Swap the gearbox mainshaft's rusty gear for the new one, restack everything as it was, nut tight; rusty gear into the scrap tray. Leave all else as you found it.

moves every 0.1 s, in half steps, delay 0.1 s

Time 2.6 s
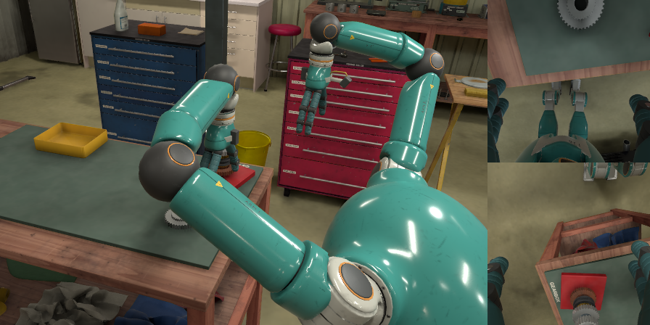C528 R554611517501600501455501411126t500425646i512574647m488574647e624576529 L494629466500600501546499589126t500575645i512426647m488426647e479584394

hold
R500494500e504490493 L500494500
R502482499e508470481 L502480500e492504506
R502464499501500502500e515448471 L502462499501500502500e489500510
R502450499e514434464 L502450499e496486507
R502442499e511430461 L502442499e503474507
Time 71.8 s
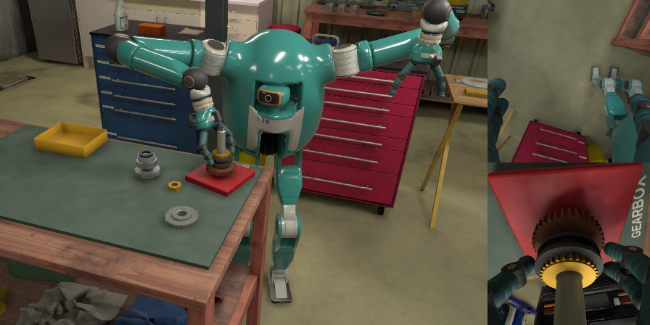C528 R490653540532592479555500583070t500457645i512544647m488544647e409590592 L639605567500600500400500499126t500575645i512426647m488426647e672576627

Rt500504500i500496500m500495500
R500500498t500504500i500495500
Rt500499500i500495500m500495500
Ri500500499m500500499
Rt500514498i500490499m500490499
Rt500530493i500479496m500479496
Rt500540487i500470493m500470493
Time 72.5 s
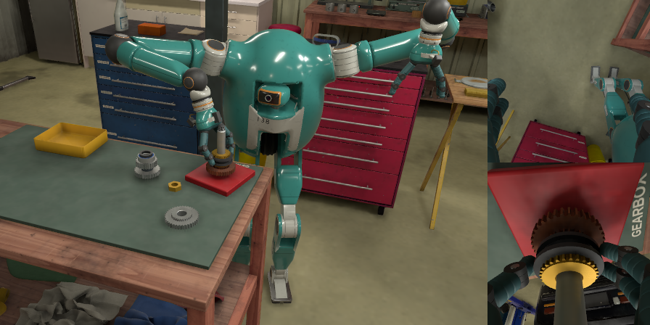C528 R490653540532592479555500583062t500460645i512539647m488540647e409590592 L639605567500600500400500499126t500575645i512426647m488426647e672576627

R500498500i500470493m500470493
R502490500t500538487i500467492m500468492
R502480500
R502466500
R502454500500500502500
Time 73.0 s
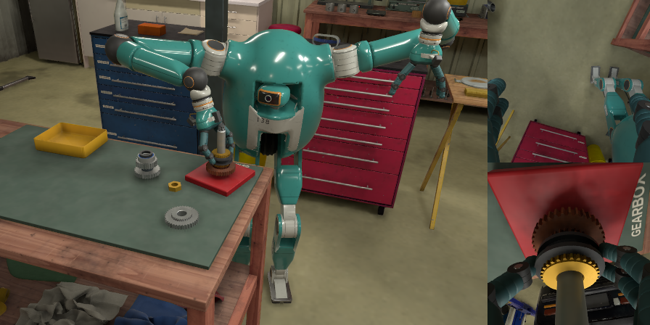C528 R490650539532592479555500583060t500462645i512538647m488539647e409589592 L639605567500600500400500499126t500575645i512426647m488426647e672576627

R502460499506500512500
R504464499513500522500
R504472499518500527500
R504480499520500529500
R507482497520500529500
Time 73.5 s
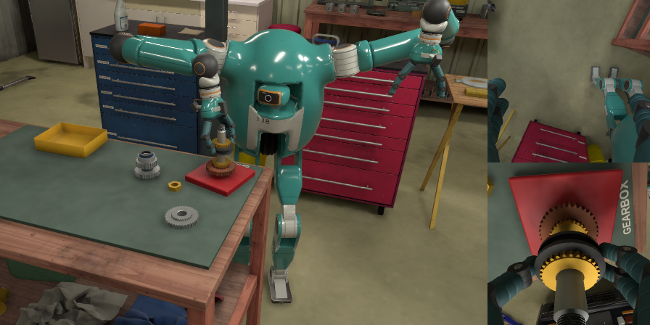C528 R490643539511599493555500583059t500462645i512538647m488538647e417586581 L639605567500600500400500499126t500575645i512426647m488426647e672576627

R507478497518500527500e553484449
R504466499512500519500e536480469
R504452501i500471492e516476491
R504440501e506478501
R504432501e505476503
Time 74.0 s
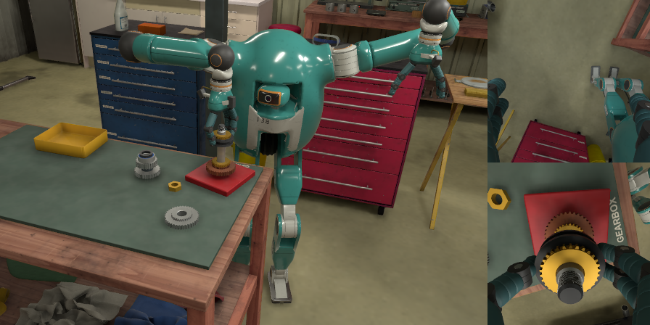C528 R490633539500600500555500583057t500462645i512536646m488538647e425582574 L639605567500600500400500499126t500575645i512426647m488426647e672576627

R504438501e508476502
R504450501e503478505
R500470500e504488501
R498492500e497496503
Re500500500
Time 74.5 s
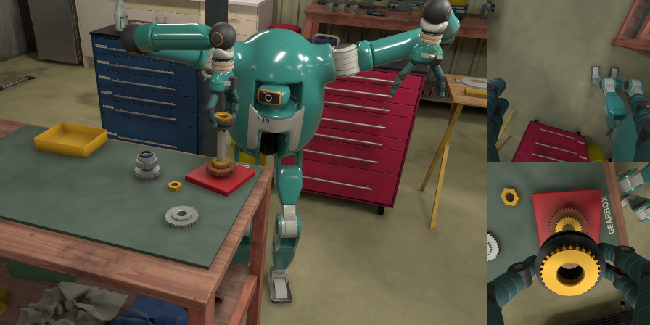C528 R491624539500600500555500583057t500462645i512536646m488538647e426578574 L639605567500600500400500499126t500575645i512426647m488426647e672576627

R500498500
hold
R500494500t500535489i500473493m500472493
R498484501497500495500t500530492i500478495m500476495
R498472501494500492500t500527494i500480496m500479496
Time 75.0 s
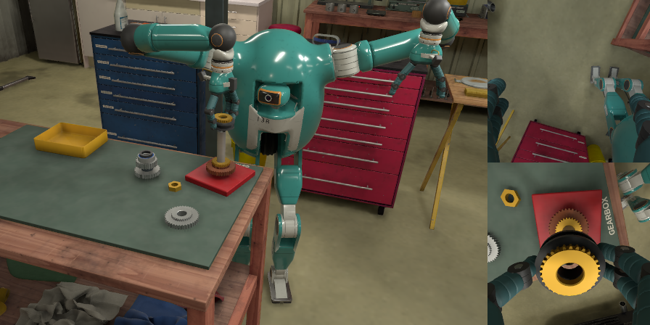C528 R491623539502600499555500583058t500462645i512536646m488538647e426577575 L639605567500600500400500499126t500575645i512426647m488426647e672576627

R492466498495500495500t500524495i500482497m500481496
R485466492t500523495i500483497m500482496
R462478479t500522495i500485497
R438488467t500521496
R417496458t500520497i500486498m500483497
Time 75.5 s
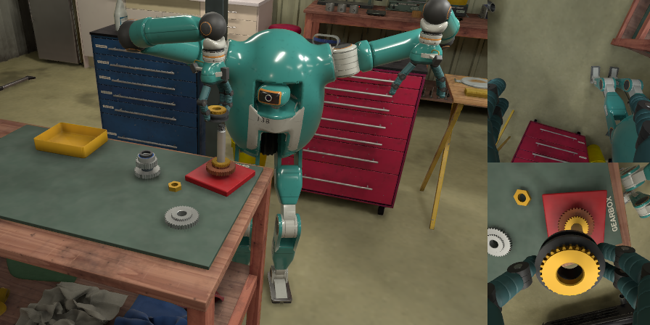C528 R480617534504600497555500583059t500462645i512537646m488538647e422576579 L639605567500600500400500499126t500575645i512426647m488426647e672576627

R408502452
R407510450t500519497m500484497
R408518452
R410526453t500519496i500487498
R412534455e487512511
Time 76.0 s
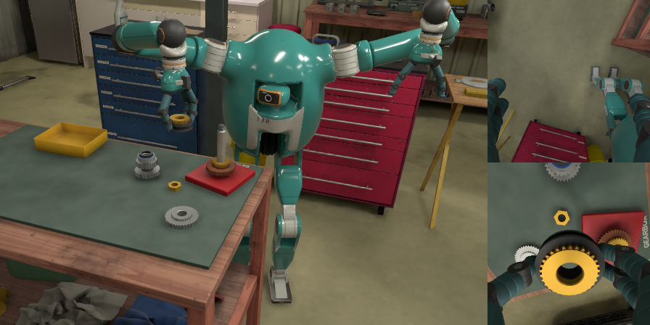C528 R458621522505600497555500583059t500461646i512537646m488538647e416581584 L639605567500600500400500499126t500575645i512426647m488426647e672576627

R416546456e490516508
R425556460m500485497e494520501
R434570464
R445580471
R456592477
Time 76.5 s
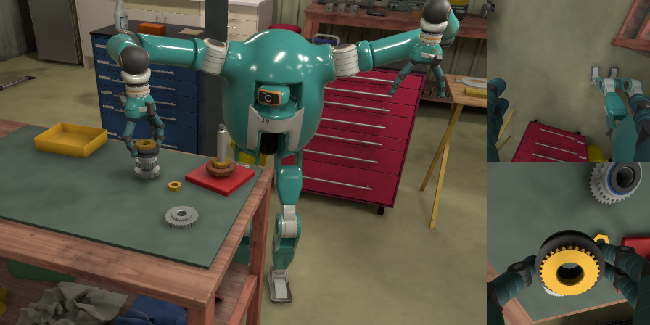C528 R438639511504600498555500583059t500461645i512537646m488538647e415587584 L639605567500600500400500499126t500575645i512426647m488426647e672576627

R469594483
R482598490
R491592496
R496572499
R498548500
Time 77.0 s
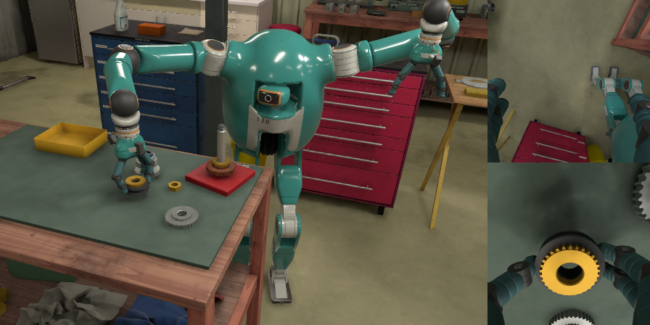C528 R432664508504600497555500583059t500461645i512537646m488538647e414597582 L639605567500600500400500499126t500575645i512426647m488426647e672576627

R500528500
R501514502
R502506500
hold
R500506500
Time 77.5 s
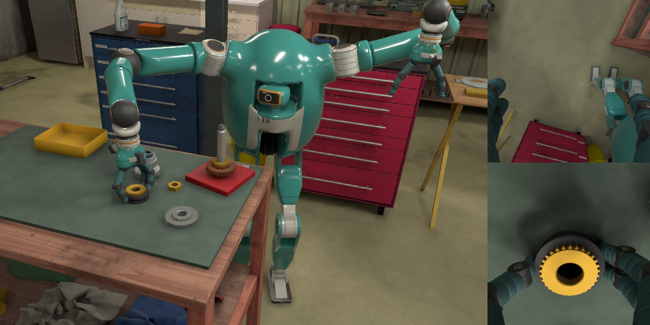C528 R432668508504600497555500583059t500461645i512536646m488538646e414599582 L639605567500600500400500499126t500575645i512426647m488426647e672576627

hold
R500508500t500514497i500490499m500489498
R500506500t500505500i500497500m500496500
R500504502t500499500i500501500m500501500
R500502502t500498500i500502500m500502500
R500500502t500497500i500503500m500503500
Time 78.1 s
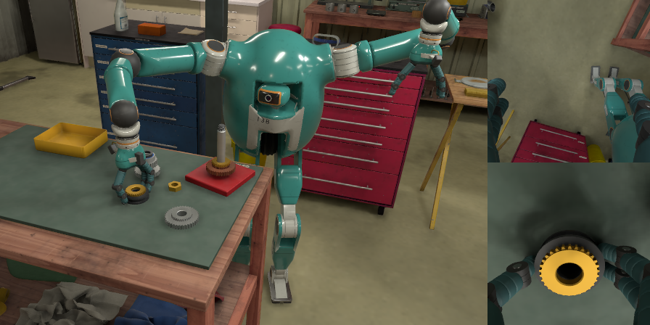C528 R432668508504600497555500583063t500459646i512538646m488540646e414599582 L639605567500600500400500499126t500575645i512426647m488426647e672576627

R500484502498500500500t500497500i500505501m500504500
R500464502497500497500t500488500i500514501m500512500
R503448503495500495500t500482499i500516500m500515500
R508442508496500493500t500488500i500512500m500511500
R521448523496500491500t500495500
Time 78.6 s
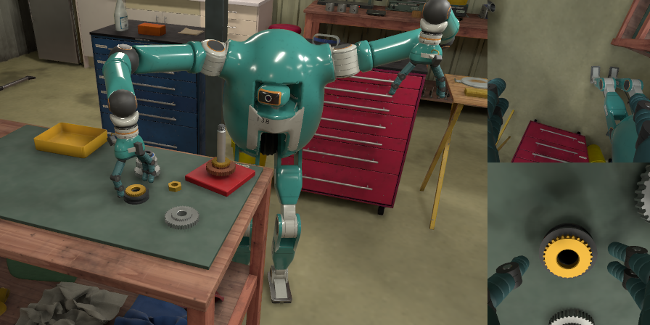C528 R434656510509599494555500583095t500443645i512554647m488555647e412595585 L639605567500600500400500499126t500575645i512426647m488426647e672576627

R538458542494500490500e478468542
R558468561494500490500t500501500
R571476574493500488500
R576486579493500488500
R574488579494500488500
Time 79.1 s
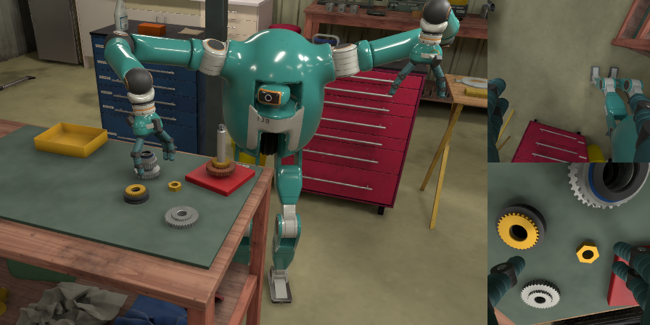C528 R449650526517598487555501583094t500444646i512555647m488555647e406587599 L639605567500600500400500499126t500575645i512426647m488426647e672576627

R575492577494500488500
R579492576494500488500
R580498570495500487500
R581506558495500487500
R574516536494500488500
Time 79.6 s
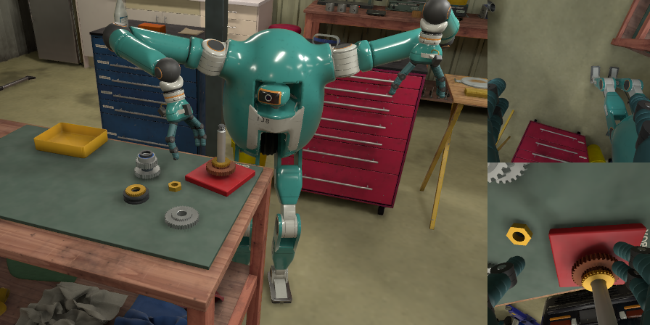C528 R471649545527595481556500583094t500444646i512555647m488555647e403584608 L639605567500600500400500499126t500575645i512426647m488426647e672576627

R567526511494498490500
R562540488494498490500
R558546472496500491500e520530439
R548540470
R534526477
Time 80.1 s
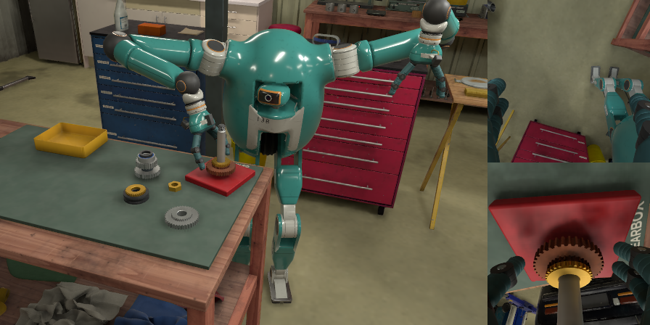C528 R487659542534591478556500583094t500444646i512555647m488555647e407591595 L639605567500600500400500499126t500575645i512426647m488426647e672576627

R517514490
R505504497
hold
R500500500
Rt500504500i500496500m500496500
R503502497t500505500i500495500m500495500
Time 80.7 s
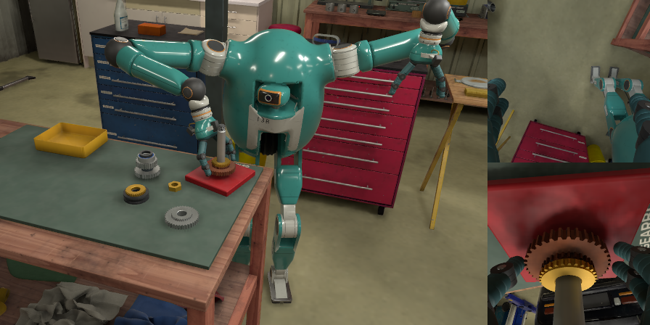C528 R489660540534591477556500583091t500445646i512553647m488554647e408593592 L639605567500600500400500499126t500575645i512426647m488426647e672576627

R505504495i500495500m500495500
R505504495t500503500i500495500m500495500
Ri500495500m500495500
Rt500502500i500495500m500495500
Rt500503500i500495500m500495500
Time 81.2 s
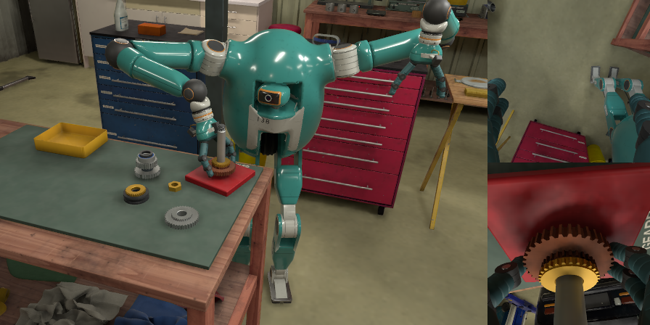C528 R490661539534591477556500583080t500449646i512547647m488547647e409593591 L639605567500600500400500499126t500575645i512426647m488426647e672576627

Rt500504500i500499500m500499500
Rt500507500i500494500m500494500
Rt500522498i500483499m500483499
Rt500536493i500471496m500471496
Rt500539491i500468494m500469494
R500498498t500541490i500466493m500467493
R500490498m500467493
R500478500
R500460500
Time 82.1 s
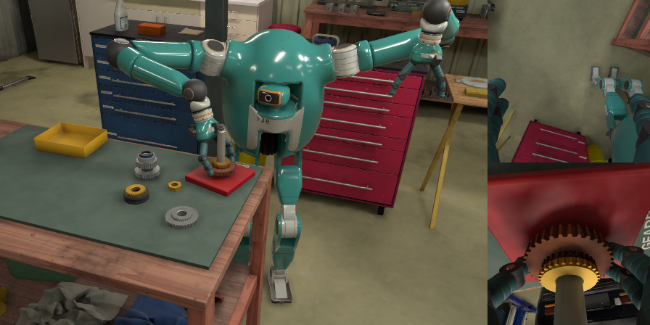C528 R490661539533592478556500583075t500452645i512545647m488545647e409593591 L639605567500600500400500499126t500575645i512426647m488426647e672576627

R500442500
R500430500
R498422501
R498442501
R500474500500500500500
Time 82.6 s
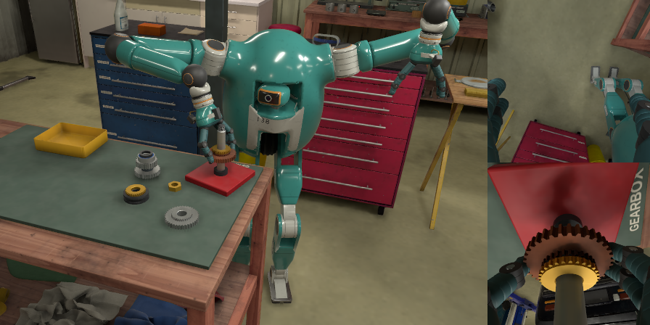C528 R490646539534591477555500583075t500453645i512545647m488545647e408588593 L639605567500600500400500499126t500575645i512426647m488426647e672576627

R500496500506500510500
R502500499513500522500
R503502497518500527500
R505502497518500527500e542498442
R505500497518500527500
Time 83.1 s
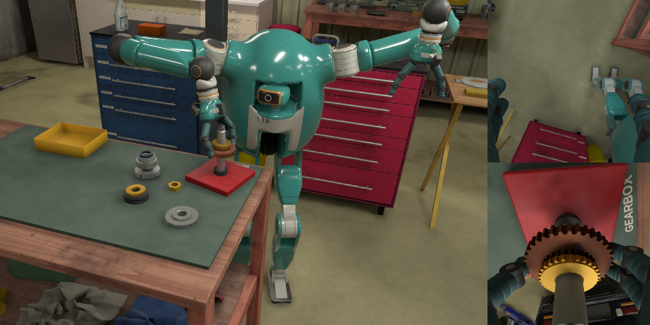C528 R490646539517598488555500583075t500453645i512545647m488545646e416588582 L639605567500600500400500499126t500575645i512426647m488426647e672576627

R505500497518500527500
R505502497518500529500
R505500497516500526500
R502490499509500512500
R500476500498500500500
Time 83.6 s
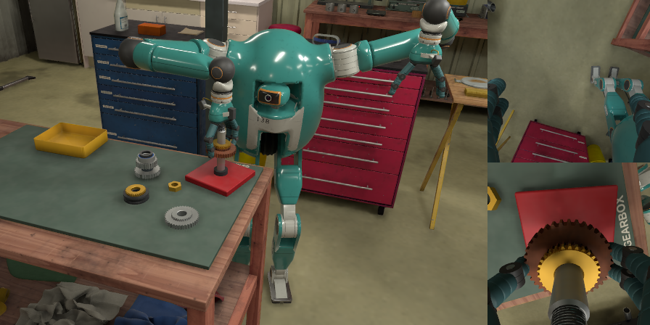C528 R491645539497600502556500583075t500453645i512545647m488545646e426587571 L639605567500600500400500499126t500575645i512426647m488426647e672576627

R500452500495500495500e493478513
R502430500e497468512
R502422500498500500500e502466509
R502422500e505470505
R502432500e505476503
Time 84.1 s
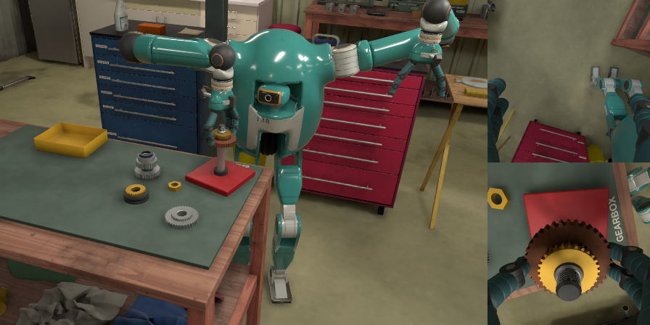C528 R491631539500600500556500583075t500453645i512545647m488545646e426581574 L639605567500600500400500499126t500575645i512426647m488426647e672576627

R500444500500500500500e505478503
R500464500e501488502
Re502498499
Re502498499
hold
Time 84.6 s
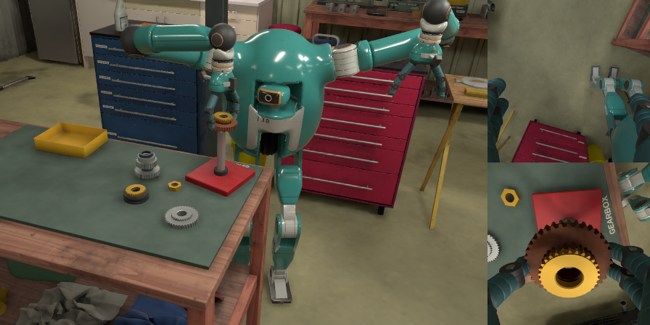C528 R491624539500600499556500583075t500453645i512545647m488545646e427578574 L639605567500600500400500499126t500575645i512426647m488426647e672576627

hold
R498490501497500495500i500468494m500468495
R497484503492500490500t500539491i500469494
R497482503491500488500t500538492m500469495
R497480503493500488500
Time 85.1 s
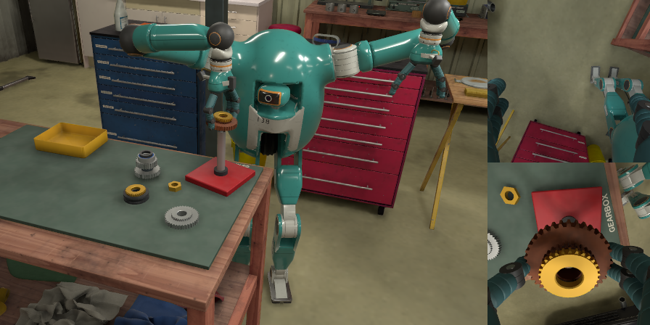C528 R491622539505600496556501583075t500453645i512545647m488545646e423578577 L639605567500600500400500499126t500575645i512426647m488426647e672576627

R496484501496502491500t500537492i500470495m500470495
R491480502499506496500t500536492i500471495
R475480511500508500500t500536493
R455484518500510500500m500471495
R428498528500514500500
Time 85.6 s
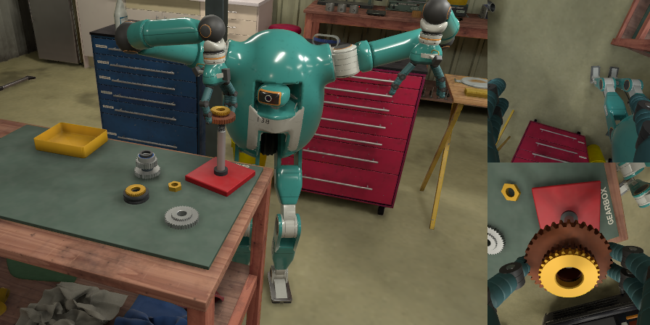C528 R485618541510599493560500580075t500453645i512545647m488545646e418577584 L639605567500600500400500499126t500575645i512426647m488426647e672576627

R410510535500516500500e443498587
R401514537500518500500
R399514538500518500500
R399516538500518500500
R397516538500518502500
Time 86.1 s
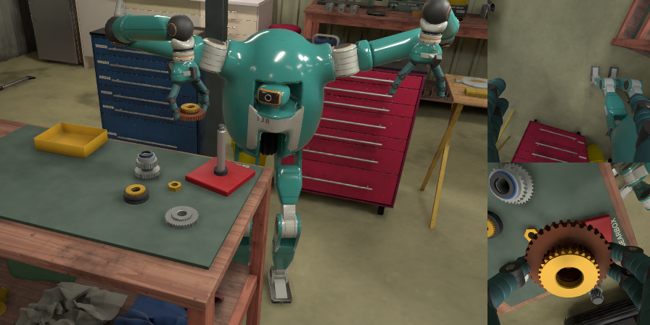C528 R459623551509599491573500569075t500453645i512545647m488545646e404578610 L639605567500600500400500499126t500575645i512426647m488426647e672576627

R397516538500518502500
R397514538500516500500
R396514540500518500500
R399516538501518502500e501500582
R399516538501518502500e506504573
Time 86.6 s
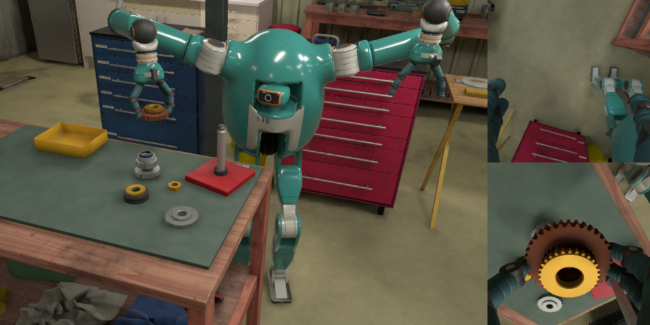C528 R430628562507599490583500556075t500453645i512545647m488545646e402577637 L639605567500600500400500499126t500575645i512426647m488426647e672576627

R399514536500518500500e509500568
R399516538500518500500e511498560
R398516540500518502500e511498550
R398518540500518502500e511498540
R397518538500518502500e509498531
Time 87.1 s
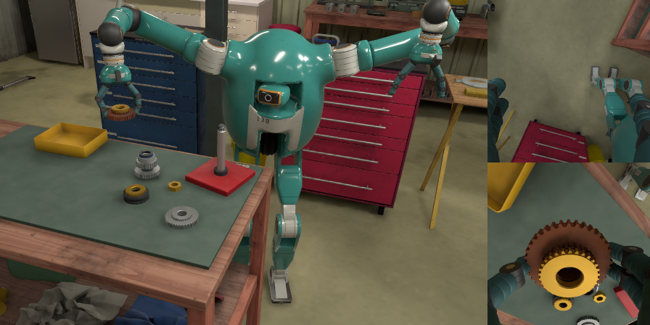C528 R405633571505599489591500542075t500453645i512545647m488545646e404576652 L639605567500600500400500499126t500575645i512426647m488426647e672576627

R399520538500518500500e508500520
R401522537500518500500e505502513
R401526537501518502500e501504504
R404528535500520502500e498504500
R412536533500520502500e496504493
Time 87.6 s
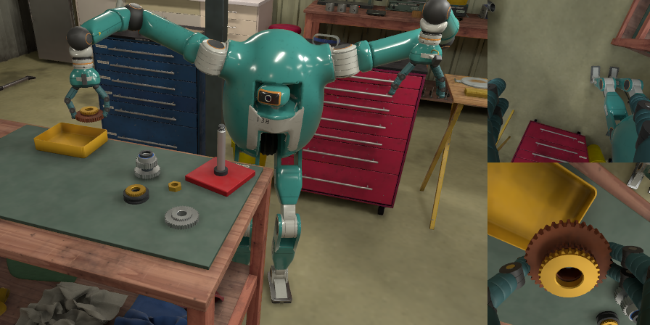C528 R377641581504599489597499526075t500453645i512545647m488545646e405577655 L639605567500600500400500499126t500575645i512426647m488426647e672576627

R428538528500518502500e494504488
R455540518500514502500e494506488
R475540509500510502500e494506490
R491536502500508500500
R500532502500506500500
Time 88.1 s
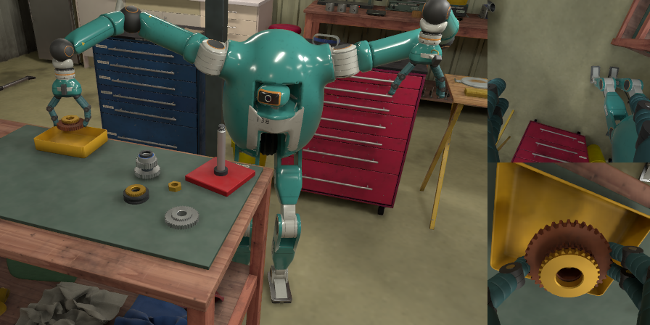C528 R363653586502599488599500512075t500453645i512545647m488545646e404579652 L639605567500600500400500499126t500575645i512426647m488426647e672576627

R502520500
R502502500
hold
hold
hold
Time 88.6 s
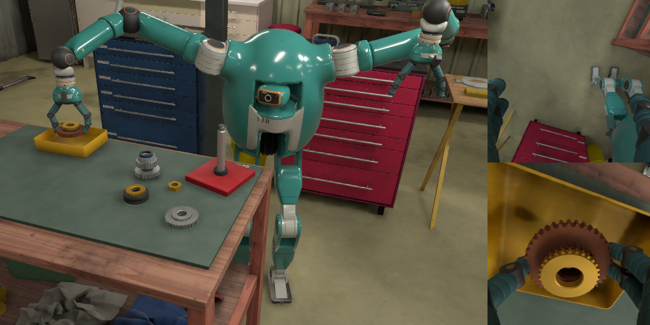C528 R363656586502599488599500511075t500453645i512545647m488545646e404579652 L639605567500600500400500499126t500575645i512426647m488426647e672576627

hold
R500512500500504502500
R500528500500506502500
R500538498500506500500
R500538498498506500500
R500528498
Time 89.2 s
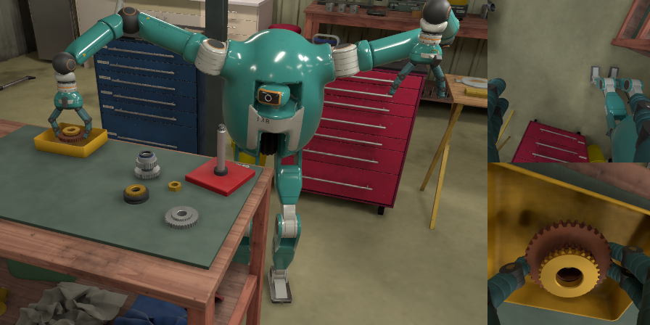C528 R363665586500599487600500506075t500453645i512545647m488545646e403579649 L639605567500600500400500499126t500575645i512426647m488426647e672576627

R502516500500502500500
R502504500500502500500
hold
hold
R500504500t500527496i500479497m500478497
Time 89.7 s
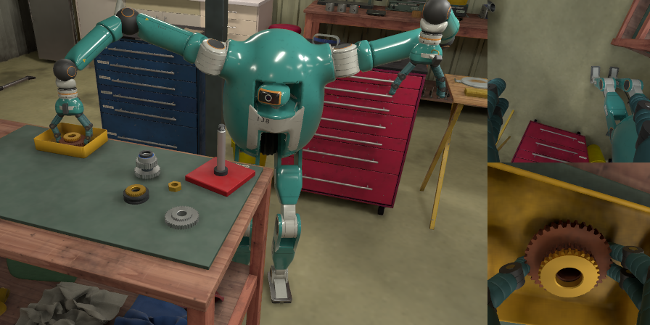C528 R363667586501599487600499505075t500452645i512544646m488545646e402579648 L639605567500600500400500499126t500575645i512426647m488426647e672576627

R500502500t500509500i500493500m500492500
R500500500t500499500i500501500m500501500
Rt500498500i500502501m500502500
R502498500t500498500i500504501m500504500
Rt500497500i500505500m500504500
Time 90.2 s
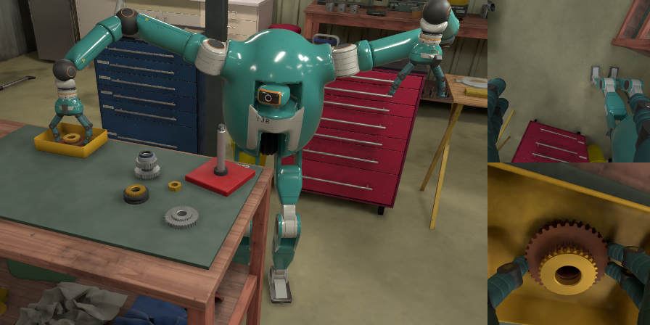C528 R363666586501599487600500505081t500448645i512546647m488547646e403579648 L639605567500600500400500499126t500575645i512426647m488426647e672576627

R500494498506500501500i500506500m500504500
R499488494514500503500i500505500
R499486494518500502500t500501500i500502500
R501486494516500502500
R501492496510500500500
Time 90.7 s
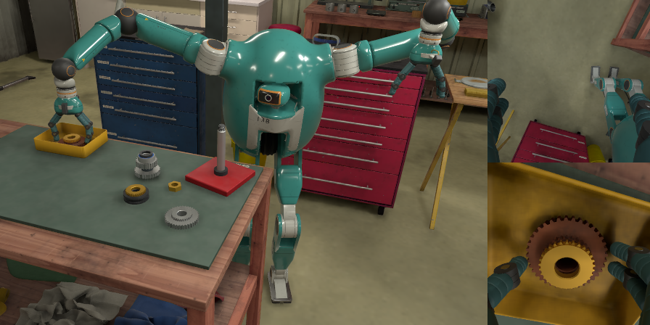C528 R363664585500600497600501505087t500447645i512551647m488551647e402579643 L639605567500600500400500499126t500575645i512426647m488426647e672576627

hold
R500500500
hold
Rt500505500i500496500m500496500
Rt500513500i500488500m500488500
R499500498i500488500m500488500
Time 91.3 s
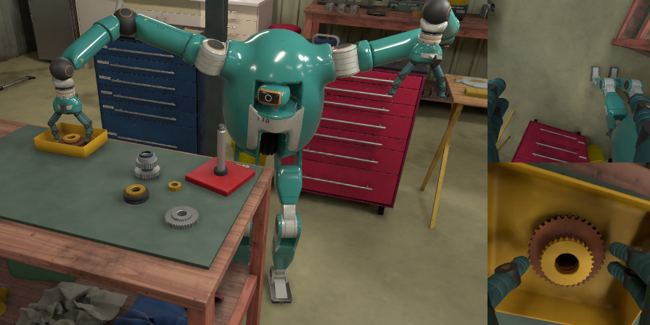C528 R363663585499600500600501505077t500453645i512547647m488547647e402579643 L639605567500600500400500499126t500575645i512426647m488426647e672576627

Ri500488500m500488500
R498500500500500498500t500504500i500488500m500488500
Rt500506500i500488500m500488500
Rt500511500i500488500m500489500
Rt500512500i500495500m500495500
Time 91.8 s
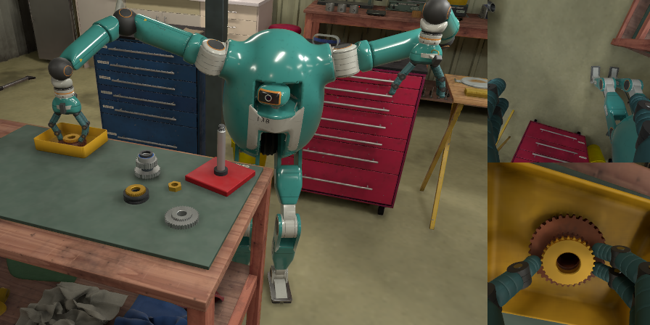C528 R362663585500600500600500505047t500465645i512529647m488529647e401579642 L639605567500600500400500499126t500575645i512426647m488426647e672576627

Rt500503500i500499500m500499500
Rt500505499i500495499m500494499
R500500498t500510497i500489497m500488497
Rt500515496i500486496m500485496
R500498500
R500488500500498500500t500517496i500487497m500486497
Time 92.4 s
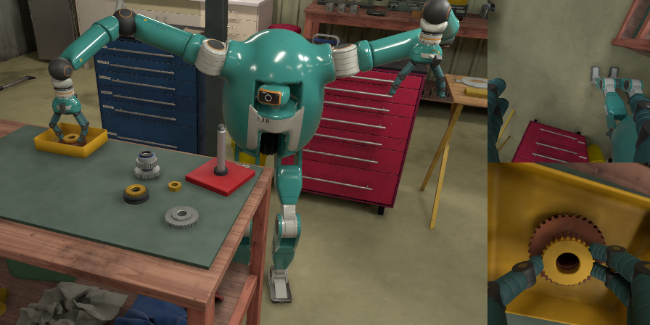C528 R363663584500600500600500505044t500467645i512527646m488528646e401579642 L639605567500600500400500499126t500575645i512426647m488426647e672576627

R500474500500496500500e501504513
R500456498500494500500
R505444495500490500500
R518444484500488500500
R534452467500486500500
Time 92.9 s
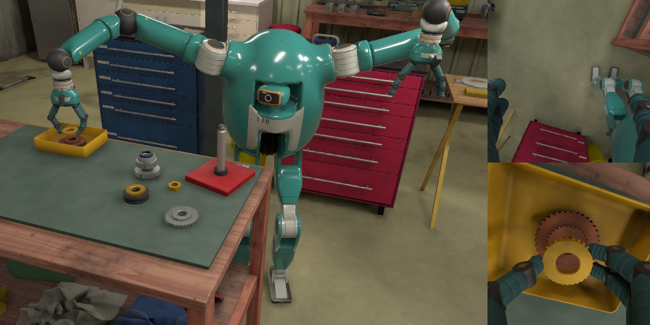C528 R363653584500600500599500511043t500467645i512527646m488528647e402578645 L639605567500600500400500499126t500575645i512426647m488426647e672576627

R553464447500482500500
R569476434500480500500
R576486427500482500500
R577492425500484500500
R577496424500482500500
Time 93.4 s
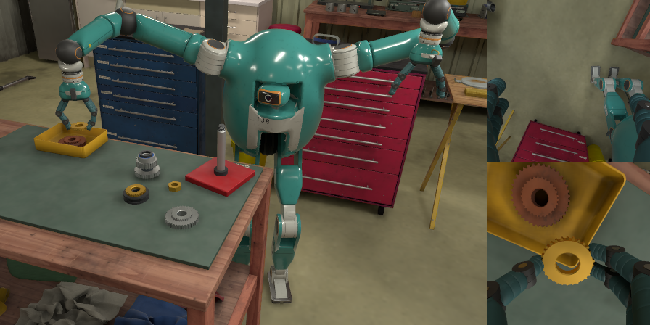C528 R380646568500600500596500527043t500467645i512527646m488528647e401578637 L639605567500600500400500499126t500575645i512426647m488426647e672576627

R579500424499482498500
R579500426499484498500
R579500426500484500500
R577500425500484500500
R577500425498484500500
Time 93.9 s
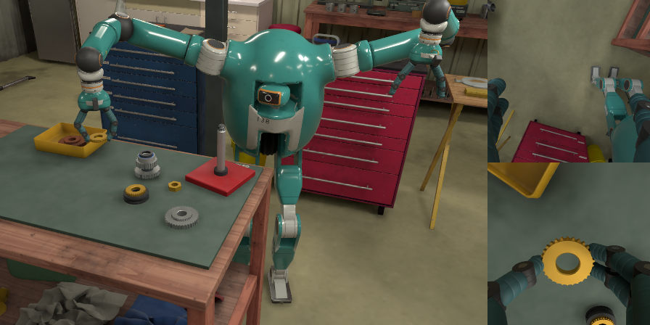C528 R401645547500600500591500542043t500467645i512527646m488528647e401581619 L639605567500600500400500499126t500575645i512426647m488426647e672576627

R577500425498484500500e516506422
R577502425500482500500
R577500425500482500500
R579502426500484500500
R579500426498484500500
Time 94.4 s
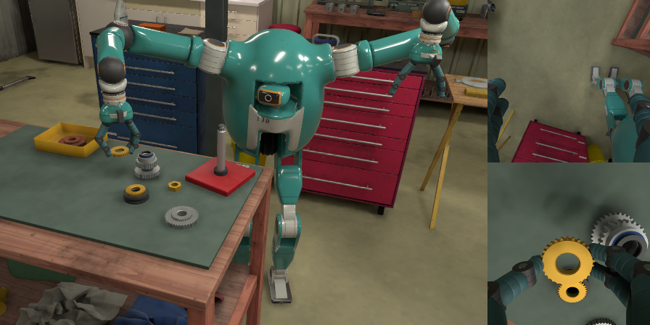C528 R423646527500600500583500556043t500467645i512527646m488528647e408583596 L639605567500600500400500499126t500575645i512426647m488426647e672576627

R579500426498484500500
R579500426500482500500
R577500425500482500500
R577502425498484500500
R577502425498484500500
